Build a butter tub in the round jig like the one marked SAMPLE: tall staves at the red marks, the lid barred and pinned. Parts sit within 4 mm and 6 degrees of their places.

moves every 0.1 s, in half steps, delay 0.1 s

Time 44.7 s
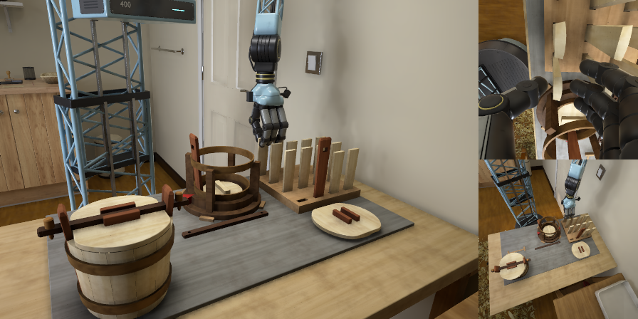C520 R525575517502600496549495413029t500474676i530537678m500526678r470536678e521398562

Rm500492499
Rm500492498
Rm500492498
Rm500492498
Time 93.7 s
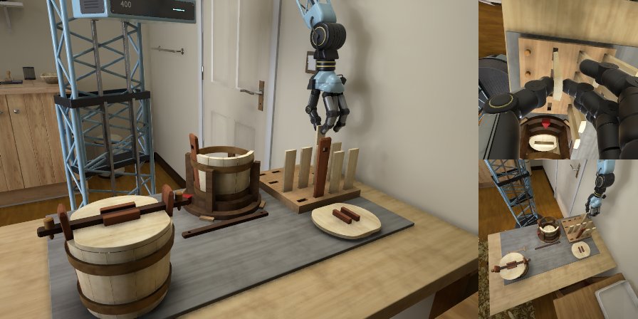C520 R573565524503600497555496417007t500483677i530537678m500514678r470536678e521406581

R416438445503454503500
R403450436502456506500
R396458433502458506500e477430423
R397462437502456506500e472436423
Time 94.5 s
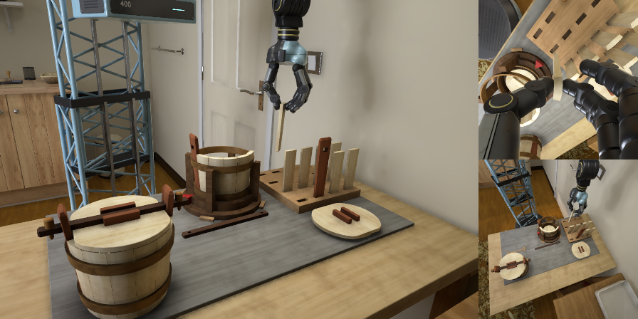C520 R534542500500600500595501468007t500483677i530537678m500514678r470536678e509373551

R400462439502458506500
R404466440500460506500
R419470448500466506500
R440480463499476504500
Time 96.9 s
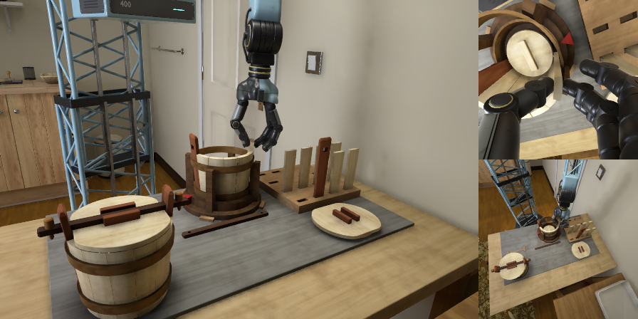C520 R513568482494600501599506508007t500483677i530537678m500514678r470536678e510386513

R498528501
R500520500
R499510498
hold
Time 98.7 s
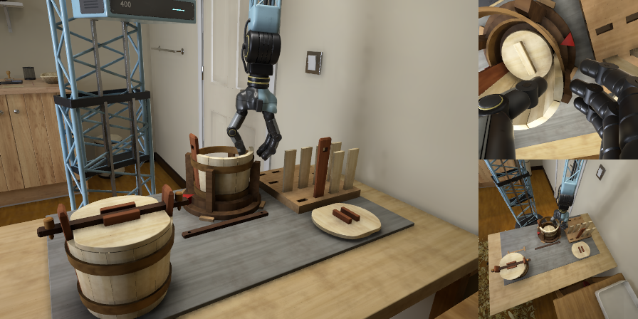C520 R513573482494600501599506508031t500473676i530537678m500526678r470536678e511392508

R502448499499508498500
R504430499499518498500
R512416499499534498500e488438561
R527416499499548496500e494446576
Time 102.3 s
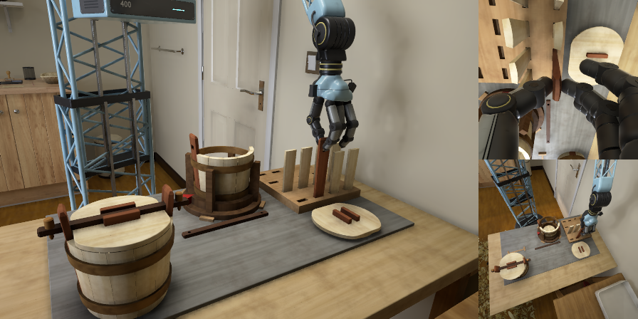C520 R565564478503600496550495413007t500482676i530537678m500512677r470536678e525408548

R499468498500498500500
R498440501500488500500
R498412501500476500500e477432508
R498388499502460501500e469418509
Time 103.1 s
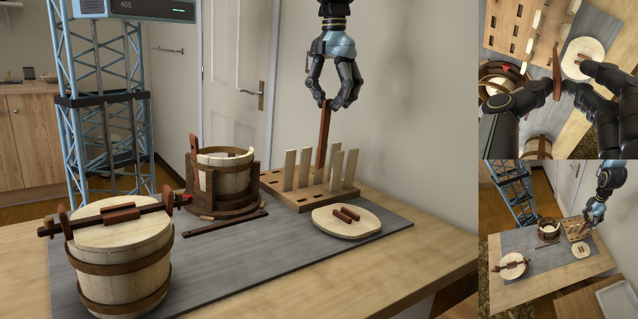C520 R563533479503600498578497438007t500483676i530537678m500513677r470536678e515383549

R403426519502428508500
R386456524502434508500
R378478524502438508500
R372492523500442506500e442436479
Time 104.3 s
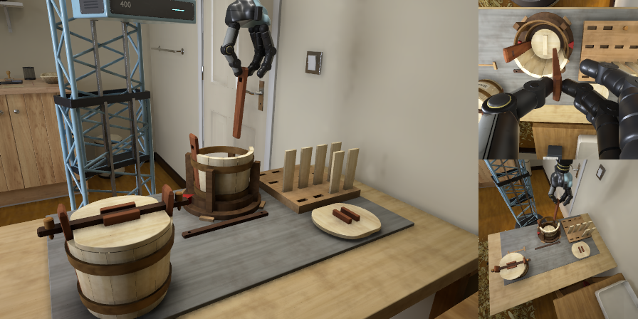C520 R506519490496600498588504546007t500483676i530537678m500513677r470536678e484346536

R514588506
R517594508e556568455
R515586508
R510564506
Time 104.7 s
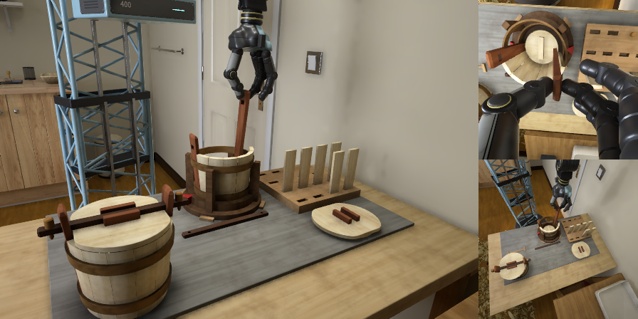C520 R508536492495600498587506550007t500483676i530537678m500513677r470536678e495358527

R507540504
R502518501
hold
hold
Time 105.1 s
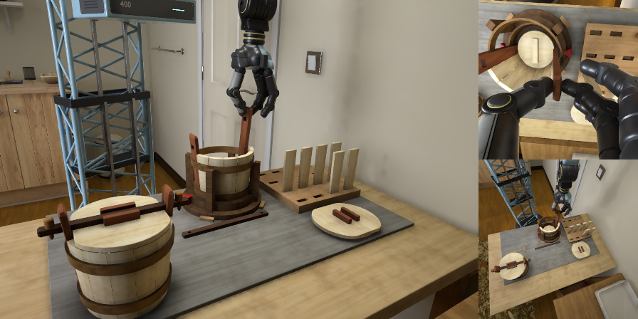C520 R510546493495600498587505550007t500483676i530537678m500513677r470536678e500366522

hold
R505508496500502500500
R509518495498504501500
R511528495498504501500
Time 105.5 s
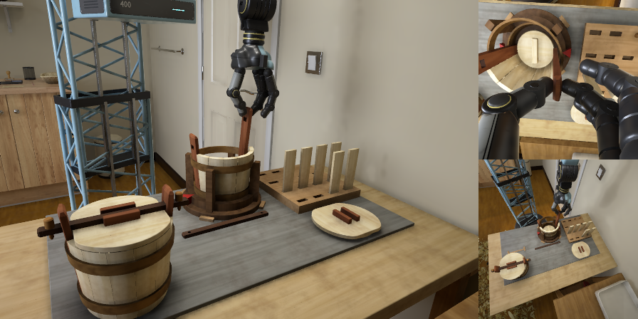C520 R510547493495600498587505549007t500483676i530537678m500513677r470536678e500366522

R507534496
R503536495500502500500
R501536496
R498534499
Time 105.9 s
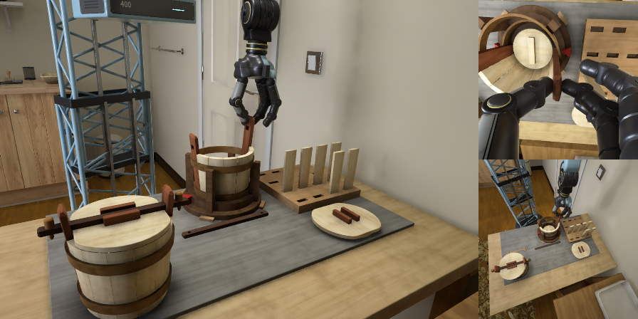C520 R512553492495600497588506547007t500483676i530537678m500513677r470536678e504372520

R498530501
R498526499
R499522498
hold
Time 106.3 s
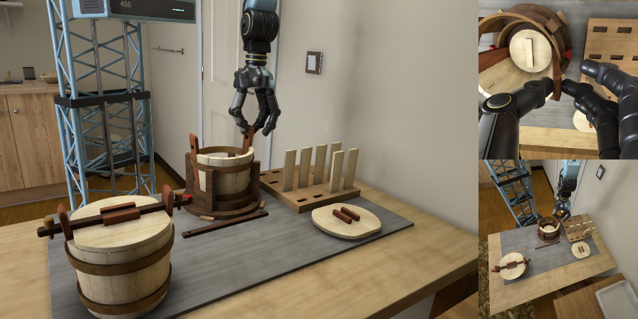C520 R512560491495600497588506547007t500483676i530537678m500513677r470536678e506378515

hold
R498500501t500501500m500491498
Rm500491497
Rt500490500m500505499
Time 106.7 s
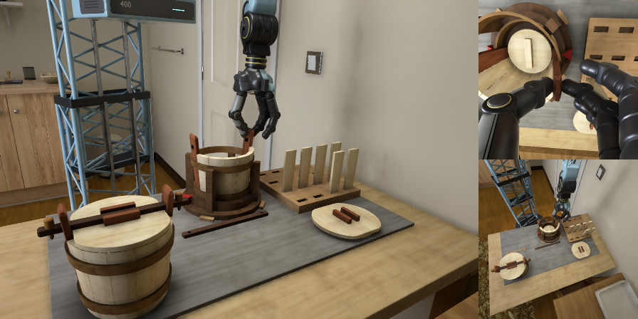C520 R512562491495600497588506547007t500483676i530537678m500513677r470536678e506379514

Rt500493498m500505499
Rt500494497
Rt500494498m500506500
Rt500497500m500508501
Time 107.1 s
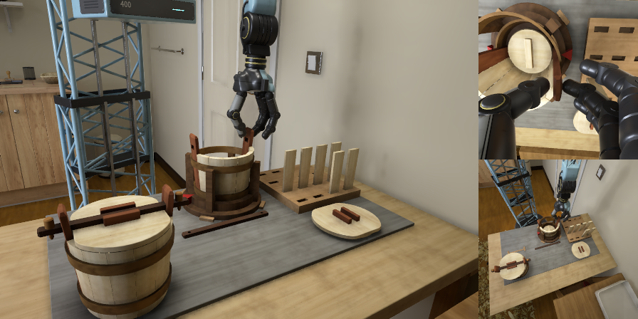C520 R512562491495600497588506547018t500475675i530537678m500516676r470536678e506379513

Rt500498501m500508501
Rt500500501m500507501
Rt500501501m500504501
hold
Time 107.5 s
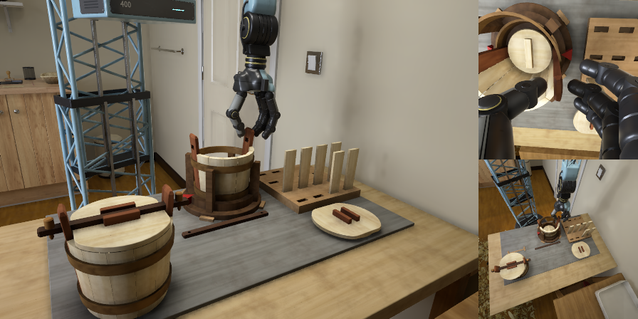C520 R512562491495600497588506547028t500472675i530537678m500524677r470536678e506379513

hold
hold
R500488500
R502474501
R502458501500508500500
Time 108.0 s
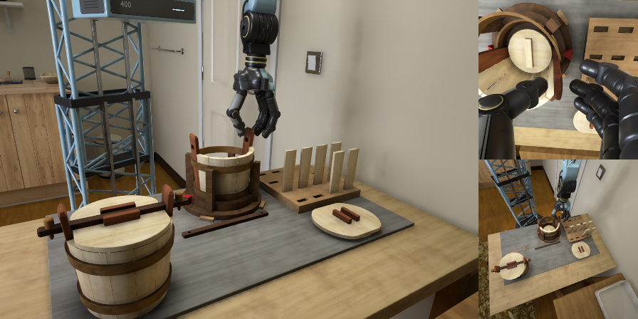C520 R512560491495600497588506547030t500473676i530537678m500526678r470536678e506378514

R502450501500522500500e489462543
R510450497501540498500e492466544
R517462495501556496500e498478544
R537482492501574496500
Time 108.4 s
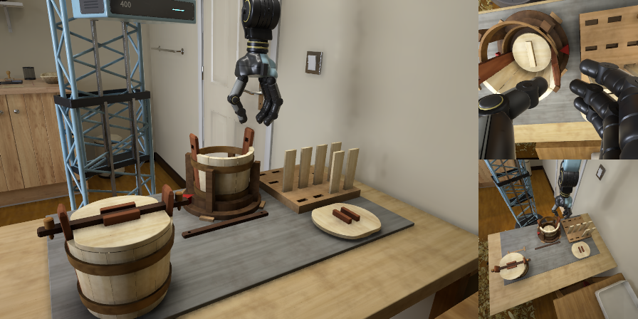C520 R513550491496600499596504528030t500473676i530537678m500526678r470536678e503371521

R557504488500586494500
R577528487500592494500
R585546485500592492500e554572545
R585552485498588492500e556580551
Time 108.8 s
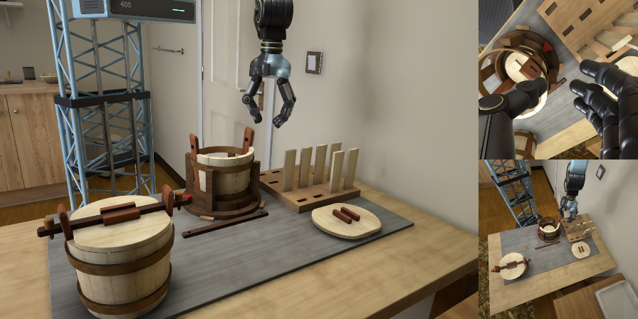C520 R526553489499600501594501467030t500473676i530537678m500526678r470536678e508375530

R579552486496584493500
R561550489496572495500
R540548493496558495500
R517548495496538495500
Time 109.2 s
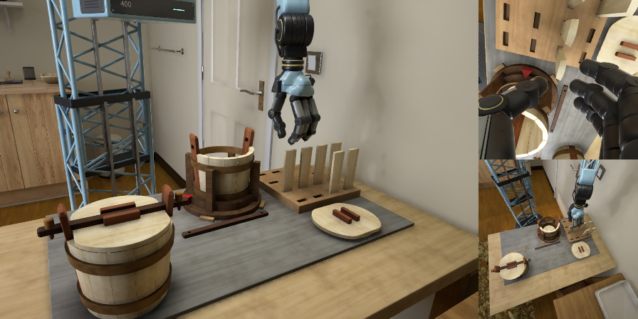C520 R541563486502600498562497421030t500473676i530537678m500526678r470536678e519392541

R504550499497522497500e515542494
R498546499
R498536499
R499520498
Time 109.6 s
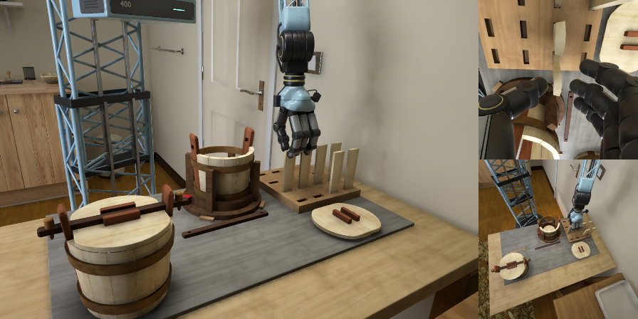C520 R542573486503600496549495413030t500473676i530537678m500526678r470536678e523401541

hold
hold
hold
Rt500506500m500494500
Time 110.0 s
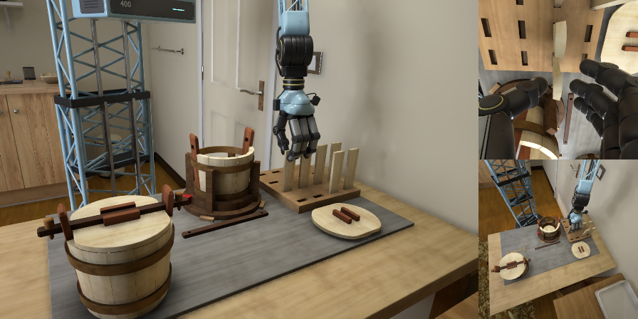C520 R542575486503600496550495413030t500473676i530537678m500526678r470536678e523403540

Rt500510500
Rm500493500
Rm500493499
Rm500492499
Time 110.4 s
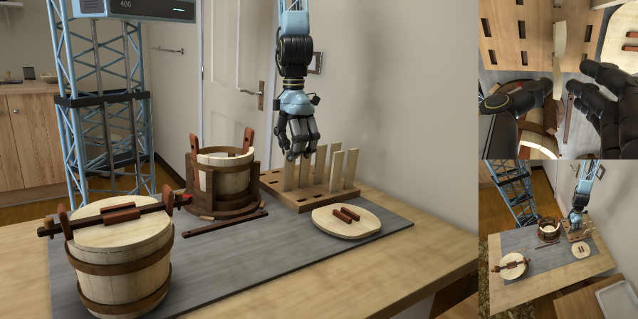C520 R542575486503600496550495413016t500481676i530537678m500520678r470536678e523403539

Rm500492499
Rm500492499
Rt500501500m500492498
Rt500502500m500491497
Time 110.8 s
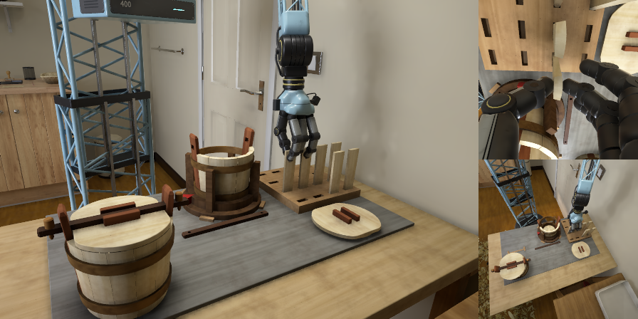C520 R542575486503600496550495413009t500482676i530537678m500514678r470536678e523403539

Rt500504500m500490496
Rt500506499m500489495
Rt500507498
Rt500509497m500489495
R500488500
R500470500500498500500
R499440498500486500500
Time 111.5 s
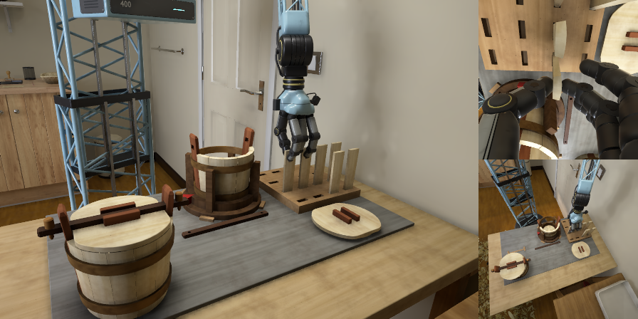C520 R542574486503600496550495413007t500482677i530537678m500513677r470536678e523402540

R498414499501470502500e476432517
R494390500502450501500e464412518
R486378502503434503500e454400513
R476374503502424506500e441390506
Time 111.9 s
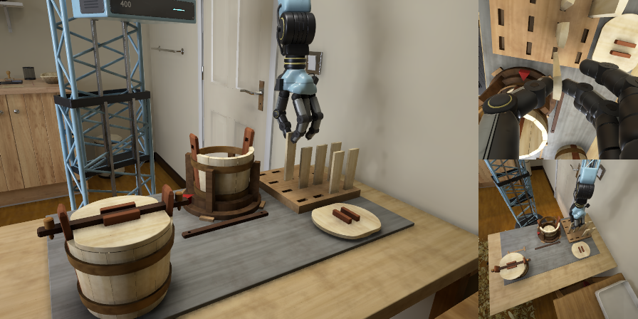C520 R542558486504600497566495425007t500483677i530537678m500513677r470536678e518389542

R466378503502418506500e435392504
R448386508502414506500e428396502
R432394511502412508500e422398497
R413410514500412508500e419404492
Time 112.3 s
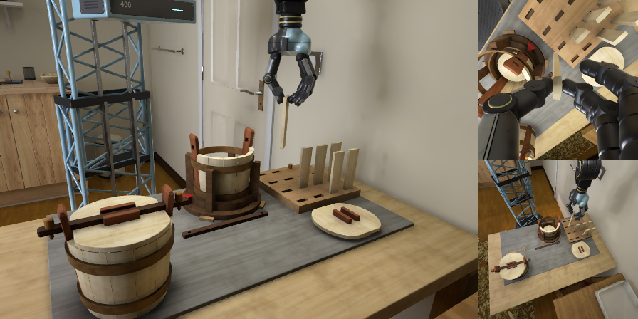C520 R537536487503600499594497466007t500483677i530537678m500513677r470536678e504366542

R397430516500416506500e418414488
R389456519500422506500e422430480
R389480519500426506500e434448471
R407516516498428507500
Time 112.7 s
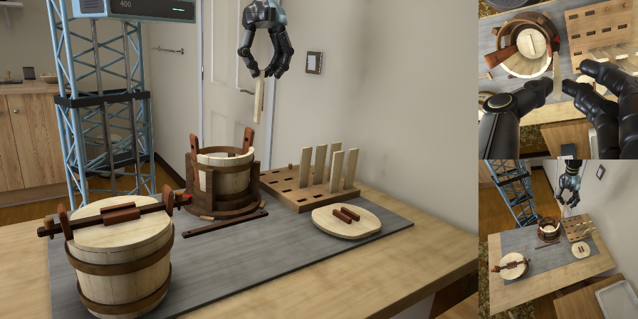C520 R515518491499600499594501533007t500483677i530537678m500513677r470536678e486347539

R430550511498430507500
R463584508497438505500
R487602506499450502500
R501606510499470502500
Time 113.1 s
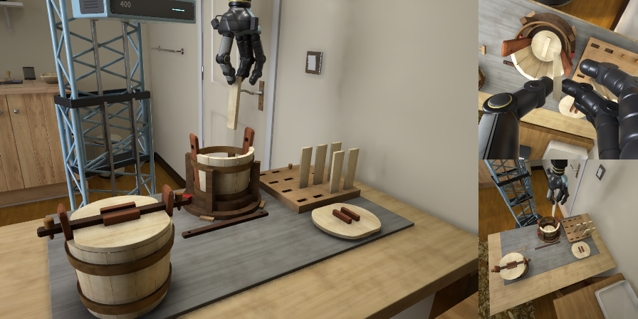C520 R500526494497600497567504574007t500483677i530537678m500513677r470536678e483347526

R508600514500488500500
R511594518
R510586514
R507564509
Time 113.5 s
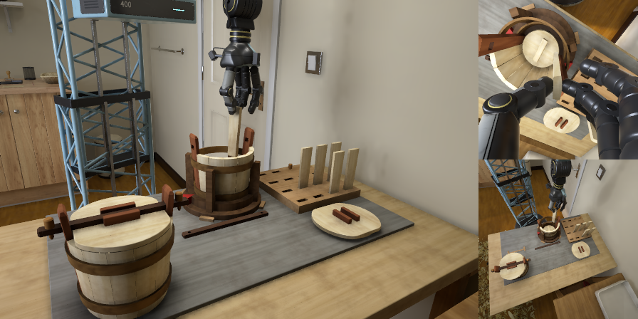C520 R501548496496600496556505583007t500483677i530537678m500513677r470536678e495364513

R504540507
R501518504
hold
hold
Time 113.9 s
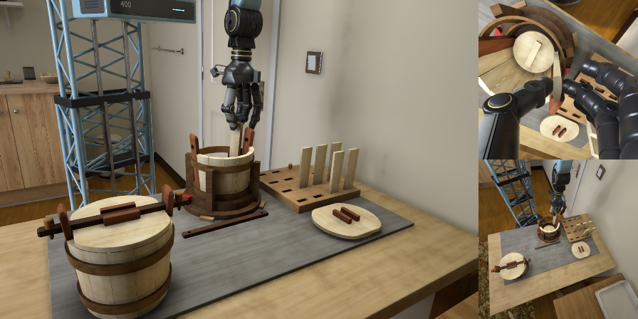C520 R502558498497600496556505582007t500483677i530537678m500513677r470536678e500373509

hold
R504508501
R509518502501500502500
R511530501
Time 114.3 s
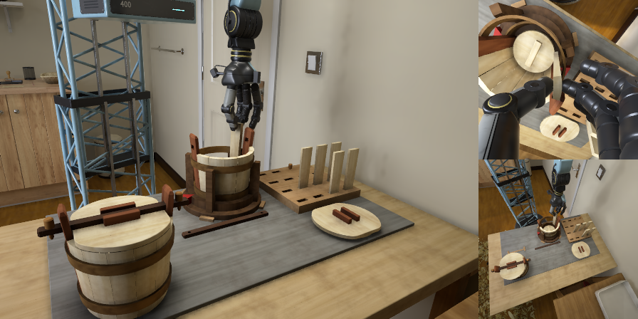C520 R503558498497600496557505582007t500483677i530537678m500513677r470536678e500374508

R509534502499498502500
R504536499
R502534499
R499534498
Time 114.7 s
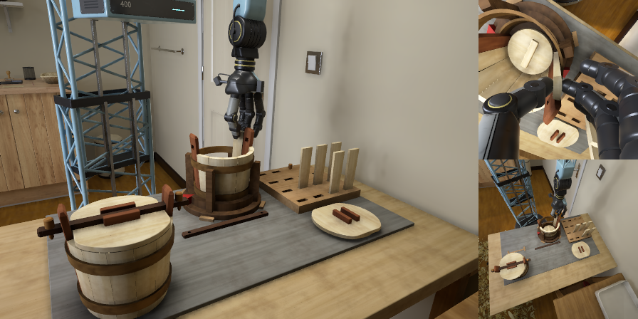C520 R505565498495600496556506583007t500483677i530537678m500513677r470536678e505380509

R499532498
R498526499
R498522499
hold
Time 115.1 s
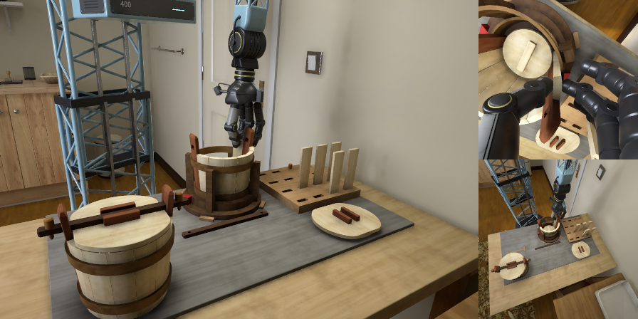C520 R505572498495600496556506583007t500483677i530537678m500513677r470536678e507387506

hold
Rt500501499m500491497
Rt500502498m500490497
Rt500493498m500505499
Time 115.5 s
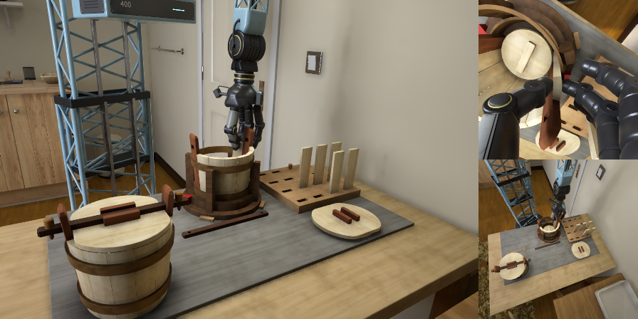C520 R505573498495600496556506583007t500482677i530537678m500513677r470536678e507388505

Rt500494497m500505499
Rt500494497
Rt500490499m500506499
Rt500495501m500508501
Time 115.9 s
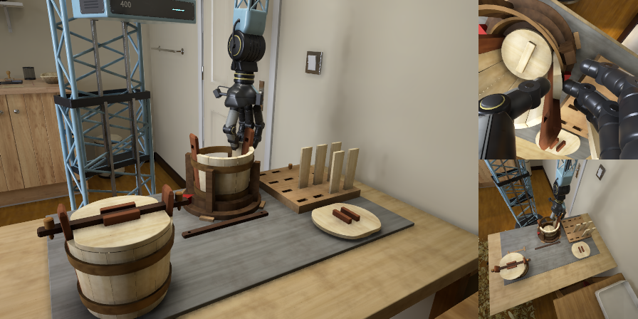C520 R504573498495600496556506583016t500476674i530537678m500516676r470536678e507388505

Rt500498502m500509502
Rt500501502m500507502
Rt500502501
hold
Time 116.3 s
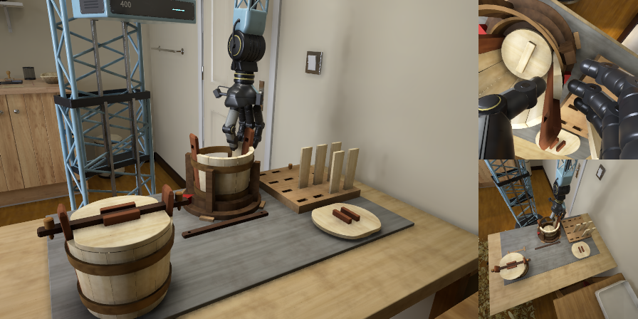C520 R505573498495600496556506583030t500471675i530537678m500524677r470536678e507388505

hold
R500488500
R501470502500504500500
R501444502502518499500
R502420501502534499500
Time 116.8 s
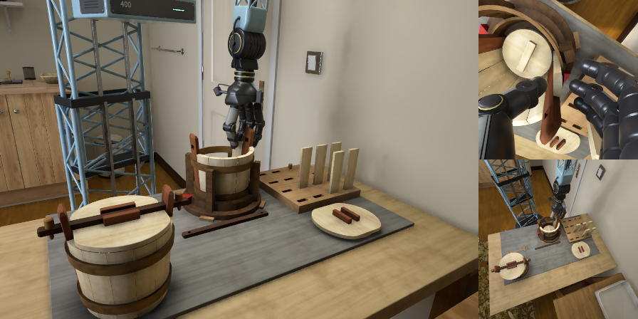C520 R505570498495600496557506582030t500473676i530537678m500526678r470536678e506386506

R510402499503558497500
R520398498503580497500e468412571
R546422495503592495500e492444591
R576454495503594495500e519484598
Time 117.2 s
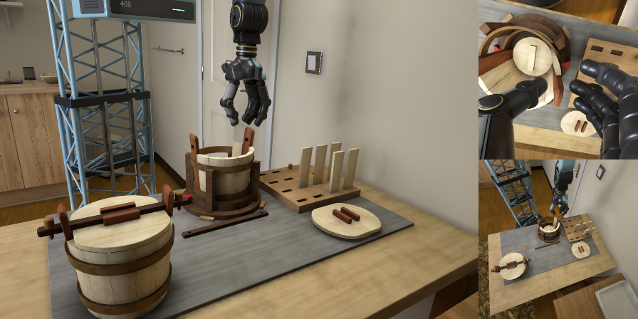C520 R506552498496600499584504554030t500473676i530537678m500526678r470536678e499368514

R604492492503592495500e547526595
R618518490501588496500
R620532489498582494500
R614532491498576494500
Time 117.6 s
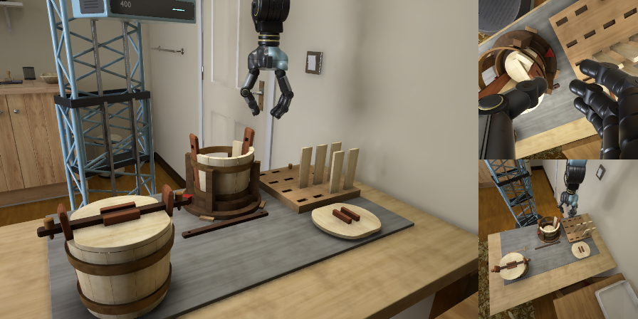C520 R526548496500600502600500491030t500473676i530537678m500526678r470536678e507371534

R606532491498574494500
R599536491496572495500e545580573
R581548494495570495500e542586561
R553566498495568495500e537586542
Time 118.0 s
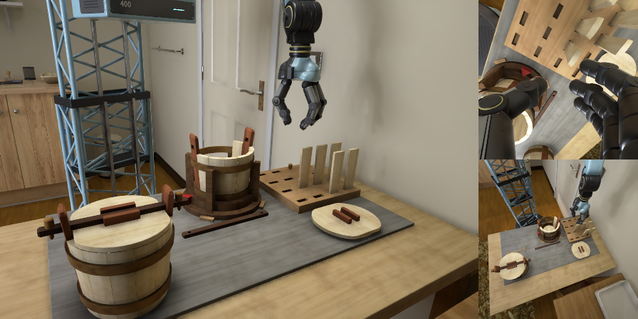C520 R548554494503600500580498440030t500473676i530537678m500526678r470536678e518387549

R526576497496554495500e530578517
R505572496497534497500
R499558496497516497500
R498544499
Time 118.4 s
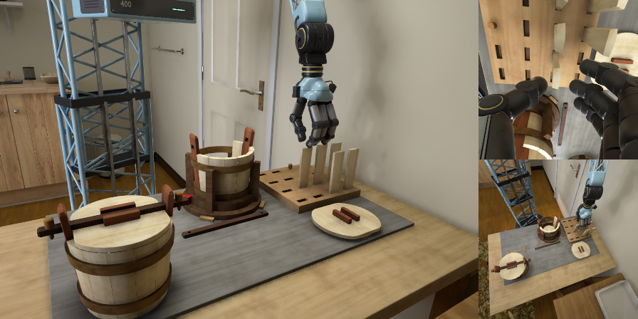C520 R556568494503600496552495415030t500473676i530537678m500526678r470536678e524404556

R498530499
hold
hold
hold
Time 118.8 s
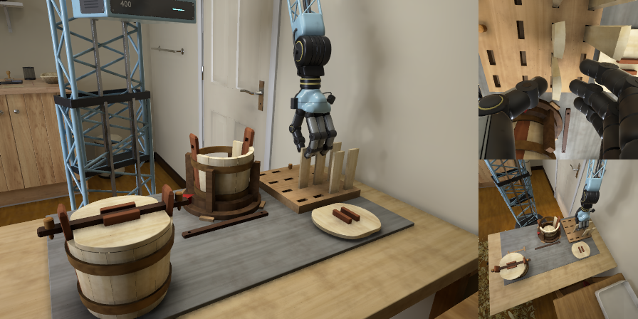C520 R556575494504600495550494413030t500473676i530537678m500526678r470536678e525408553

R498500501
hold
R498500501
R498500501
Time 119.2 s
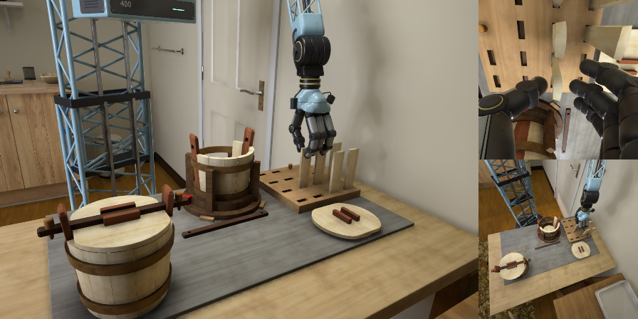C520 R556575494504600495550494413030t500473676i530537678m500526678r470536678e525408553

hold
hold
Rt500510500m500494500
hold
Rt500509500m500494500
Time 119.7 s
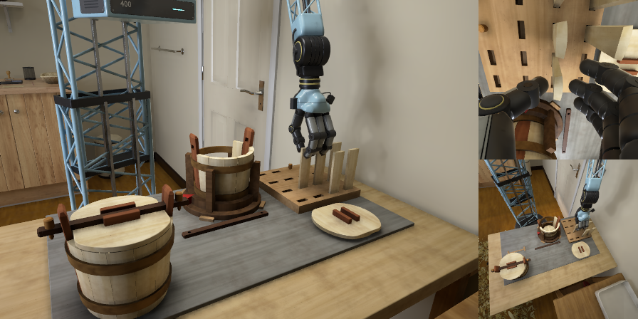C520 R556575494504600495550494413024t500476676i530537678m500524678r470536678e525408553

Rm500493500
Rm500493499
Rm500492499
Rm500492498
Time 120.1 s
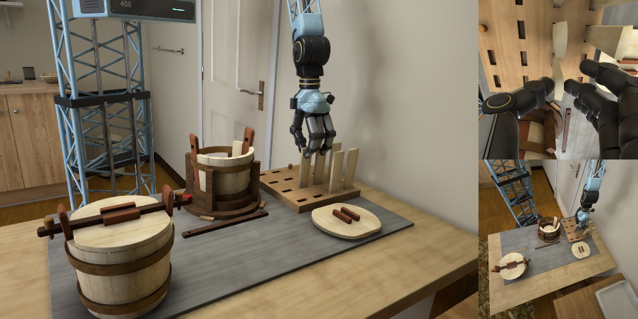C520 R556575494504600495550494413010t500483676i530537678m500516678r470536678e525408553

Rt500501500m500492498
Rt500502500m500491498
Rt500504499m500491497
Rt500505499m500490496
Rt500507498m500489495
R500498500t500509497
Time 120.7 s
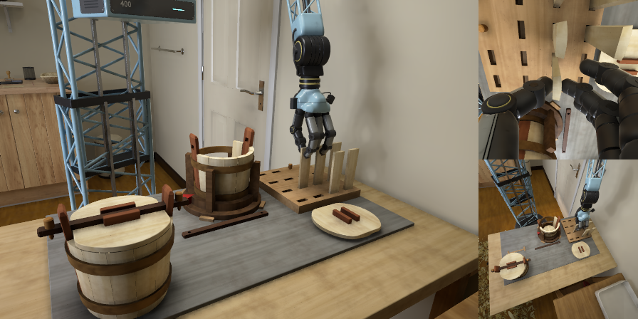C520 R556575494504600495550494413008t500482677i530537678m500512677r470536678e525408553

R500488500
R499470498500498500500
R498440499502486501500e486456510
R498412499502468501500e477432506
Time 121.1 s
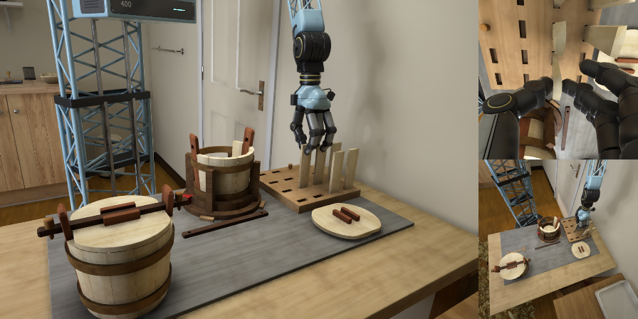C520 R556571494504600495551494414007t500482676i530537678m500513677r470536678e525406553

R492390500501446502500e464404498
R484378500501428504500e454390490
R466378499504418505500e446386484
R451382497502412506500e438388478
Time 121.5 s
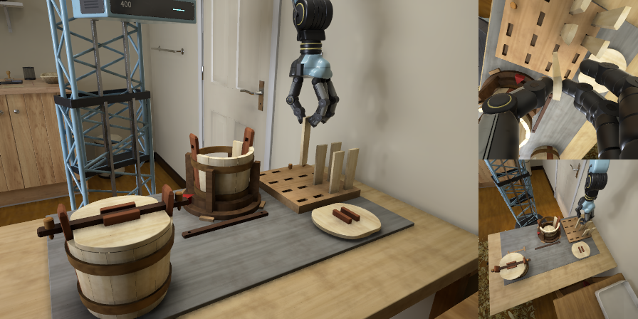C520 R553548494504600498582495442007t500482676i530537678m500513677r470536678e518387553

R433392498502408506500e428390474
R418404502502406506500e424396472
R401420503500408506500
R392434501498410507500
